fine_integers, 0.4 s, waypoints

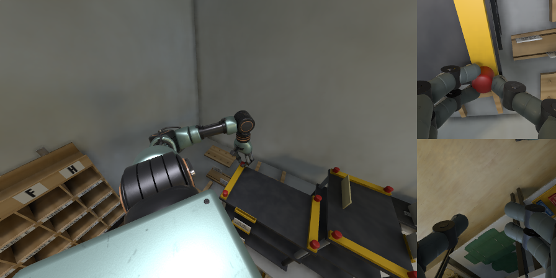R 227 -301 950, 9 -15 -98, 21 97 -13, 36, tips 0 -27 145, 12 26 147, -12 26 147. L 438 436 1146, 9 -8 -99, -29 95 -10, 9, tips 0 12 143, 12 -14 145, -12 -13 145. Base. Head 65 40. Camera 88 79 1694, 32 69 -64, 91 -42 0
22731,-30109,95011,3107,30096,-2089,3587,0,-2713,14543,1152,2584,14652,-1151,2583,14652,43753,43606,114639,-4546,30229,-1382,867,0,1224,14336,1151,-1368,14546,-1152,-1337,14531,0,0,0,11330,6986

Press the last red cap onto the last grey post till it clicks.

22625,-30189,95023,3107,30095,-2087,3627,0,-2742,14549,1151,2632,14660,-1151,2632,14660,43590,43438,112893,-4547,30231,-1382,0,0,-2144,12062,1152,1513,13053,-1152,1643,12850,-8,2,1,11326,6986
